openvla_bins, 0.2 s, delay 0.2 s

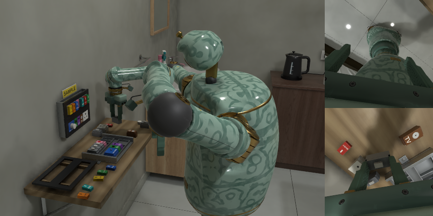R -231 41 1688, -2 94 35, 77 23 -60, 41. L -14 106 1029, -2 94 34, -15 -34 93, 110. Base. Camera 1567, 2 -94 -35

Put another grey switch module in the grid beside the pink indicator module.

116 142 90 128 102 118 70 128 128 128 128 128 128 255 128 128 128
